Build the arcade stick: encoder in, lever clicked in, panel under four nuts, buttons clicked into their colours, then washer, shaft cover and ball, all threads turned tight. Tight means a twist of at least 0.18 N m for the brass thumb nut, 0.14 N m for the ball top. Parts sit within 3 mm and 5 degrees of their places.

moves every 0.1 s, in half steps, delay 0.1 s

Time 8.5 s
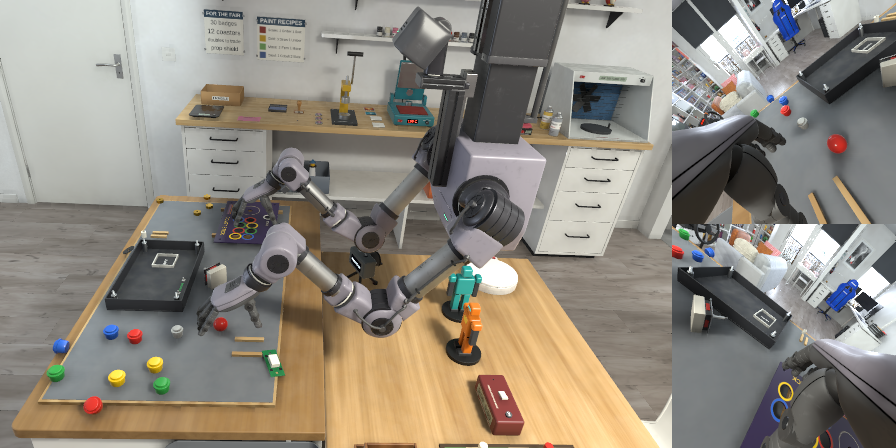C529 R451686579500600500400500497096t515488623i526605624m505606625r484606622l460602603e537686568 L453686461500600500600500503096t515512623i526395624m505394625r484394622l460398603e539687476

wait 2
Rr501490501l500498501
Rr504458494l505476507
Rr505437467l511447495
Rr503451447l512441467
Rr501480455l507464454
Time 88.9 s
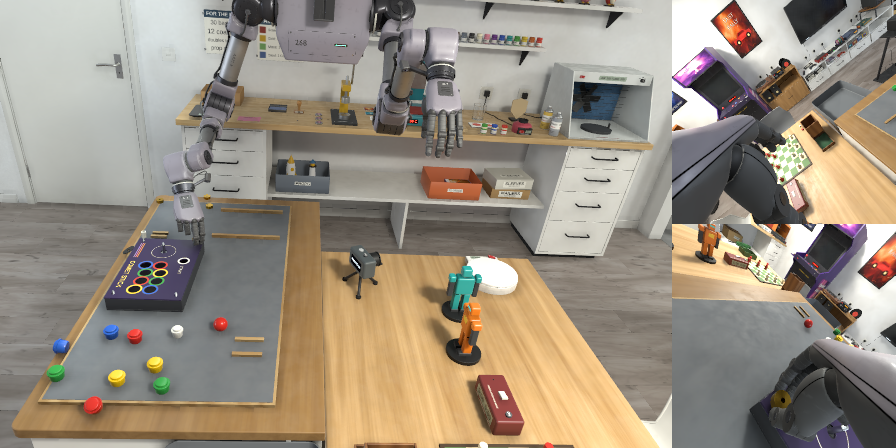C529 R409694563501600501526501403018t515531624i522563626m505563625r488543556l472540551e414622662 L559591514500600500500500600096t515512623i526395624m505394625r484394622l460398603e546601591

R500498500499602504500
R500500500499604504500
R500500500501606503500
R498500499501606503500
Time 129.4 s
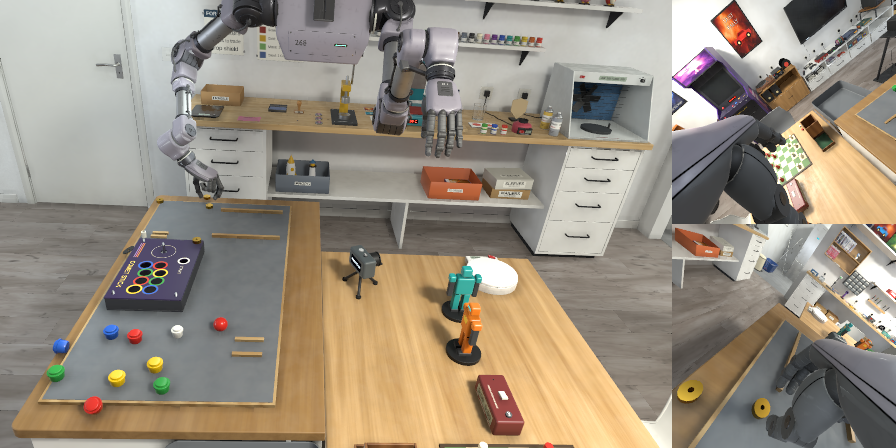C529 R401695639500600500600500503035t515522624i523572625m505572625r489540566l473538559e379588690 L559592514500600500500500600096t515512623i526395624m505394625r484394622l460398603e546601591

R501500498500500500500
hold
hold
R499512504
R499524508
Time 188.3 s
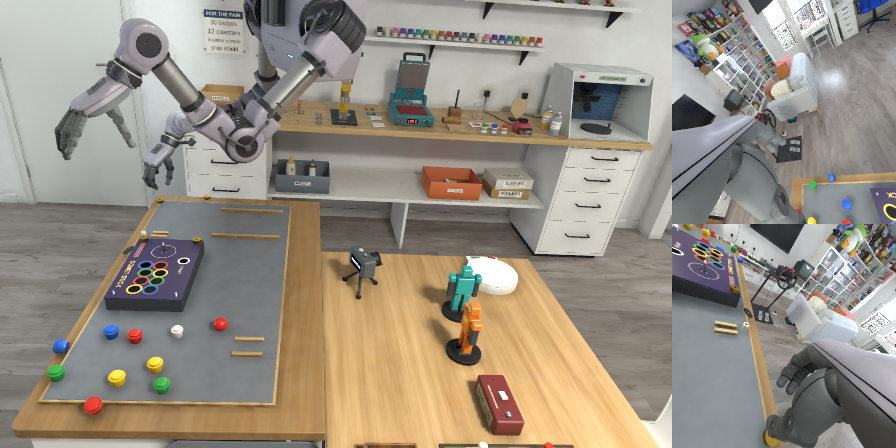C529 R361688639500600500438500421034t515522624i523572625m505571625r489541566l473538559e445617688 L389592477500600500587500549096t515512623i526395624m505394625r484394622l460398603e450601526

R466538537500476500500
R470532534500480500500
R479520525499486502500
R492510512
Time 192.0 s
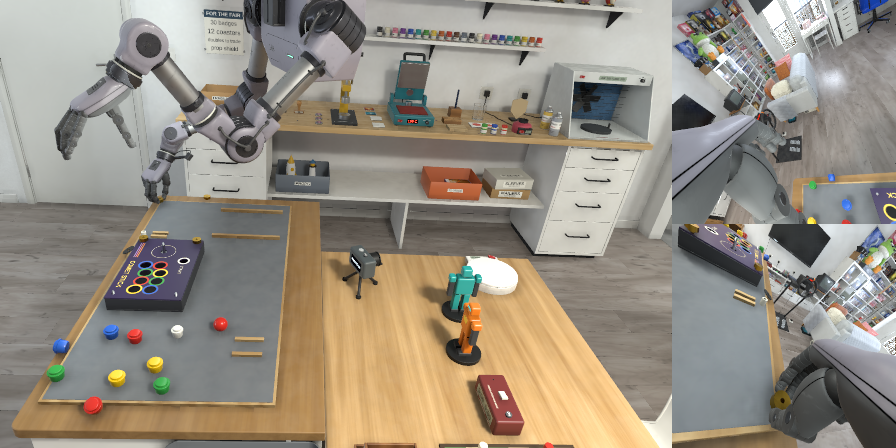C529 R356702645500600500452500412018t515530624i522563625m505563625r489541561l473538556e436617686 L389591477500600500587500549096t515512623i526395624m505394625r484394622l460398603e450601526

R522420474500520500500r500501497l500500498
R525430470500520500500
R518452477500516500500m500494498r500501497l500501498
R509474486
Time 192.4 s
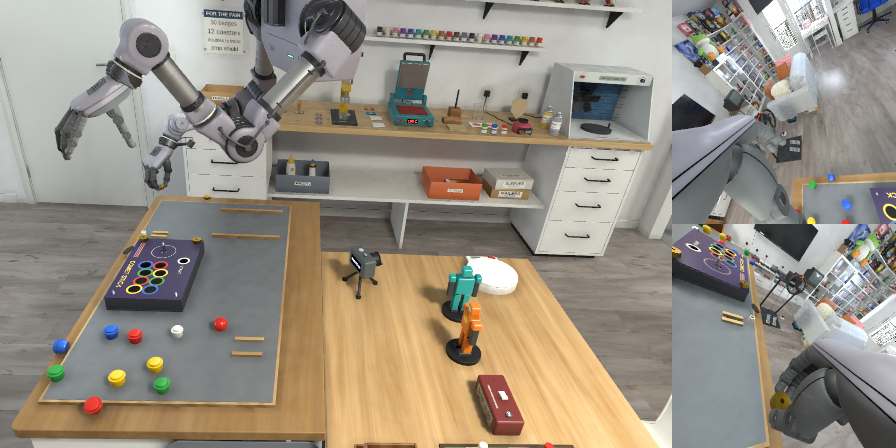C529 R360687641500600500442500419018t515529624i522563625m505562625r488542558l473538554e445616690 L389592477500600500587500549096t515512623i526395624m505394625r484394622l460398603e450601526

hold
R500500500r500501499l500501499
hold
hold
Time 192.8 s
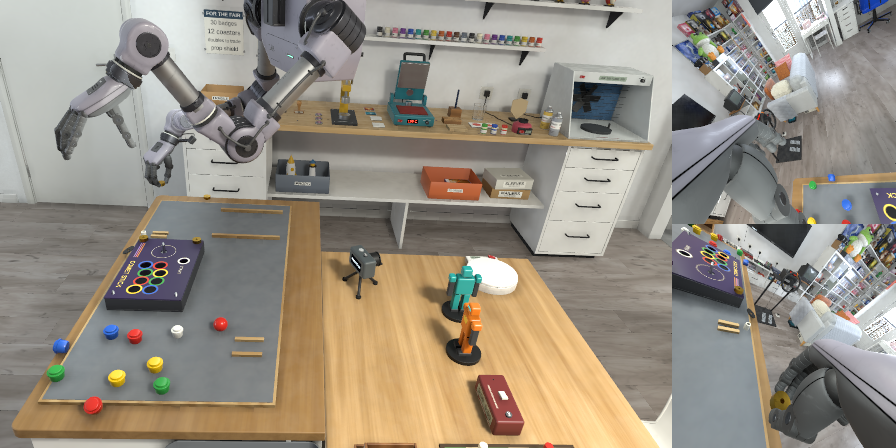C529 R361685639500600500440500420018t515529624i522563625m505562625r488543556l472539552e446616690 L389592477500600500587500549096t515512623i526395624m505394625r484394622l460398603e450601526

Rl500501499
hold
R499500497
hold
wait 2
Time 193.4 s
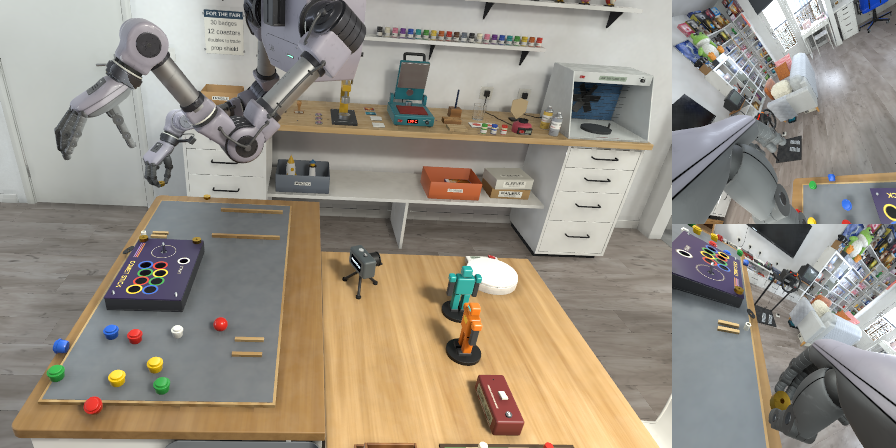C529 R361686639500600500440500420018t515529624i522563625m505562625r488543556l472540551e446616690 L389592477500600500587500549096t515512623i526395624m505394625r484394622l460398603e450601526

B500501501
B503505504
B508512510
B514522518
B519531525
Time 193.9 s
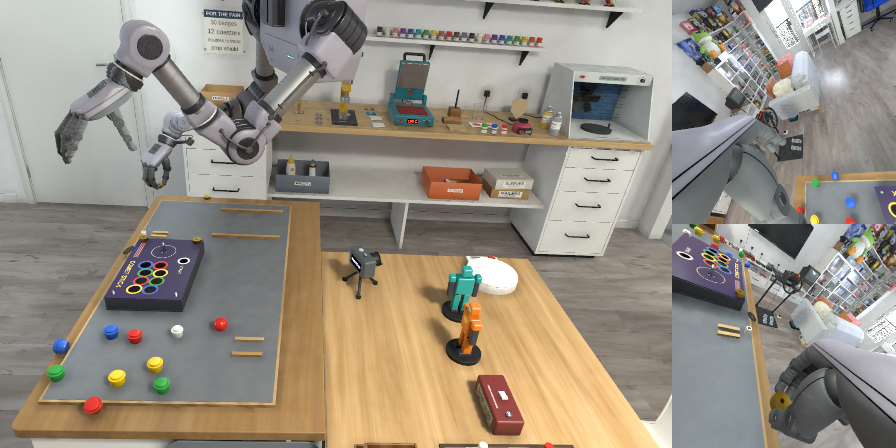C529 R360685633500600500442500419018t515529624i522563625m505562625r488543556l472540551e445616687 L392592472500600500586500551096t515512623i526395624m505394625r484394622l460398603e451601523

R501502496 B523539531
B527545536
B530550540
B532554543
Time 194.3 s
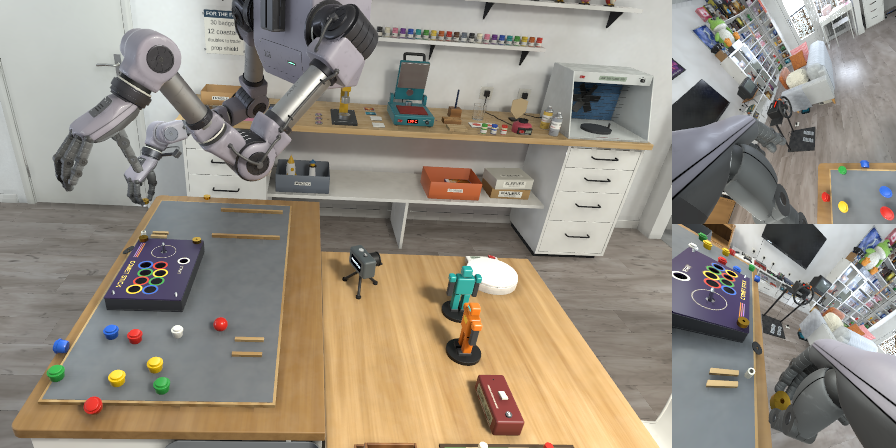C529 R358686594500600500452500413018t515529624i522563625m505562625r488543556l472540551e435616656 L408592437500600500579500561096t515512623i526395624m505394625r484394622l460398603e461601494

B533557546
B533558546
B533558546
B532555544
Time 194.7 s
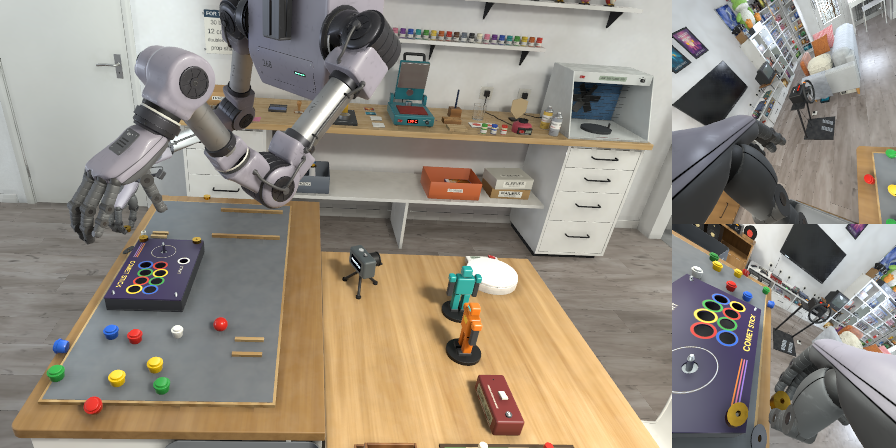C529 R361686553500600500463500407018t515529624i522563625m505562625r488543556l472540551e430616629 L429592404500600500572500570096t515512623i526395624m505394625r484394622l460398603e473601470

B530551541
B527546538
B523539532
B519531525
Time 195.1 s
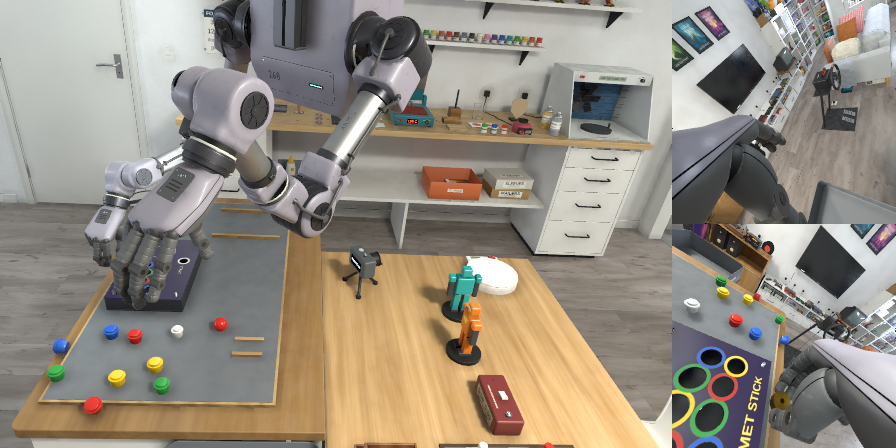C529 R369686510500600500475500403018t515529624i522563625m505562625r488543556l472540551e428616589 L457591371500600500562500579096t515512623i526395624m505394625r484394622l460398603e494601439

B514522518
B508513511
hold
hold
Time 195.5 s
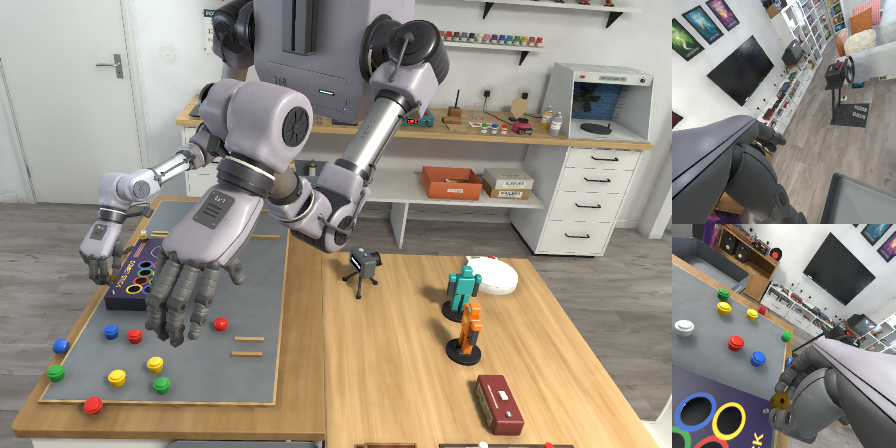C529 R373686497500600500479500402018t515529624i522563625m505562625r488543556l472540551e429616579 L466591362500600500559500581096t515512623i526395624m505394625r484394622l460398603e500601432

Rt502513497
hold
hold
hold
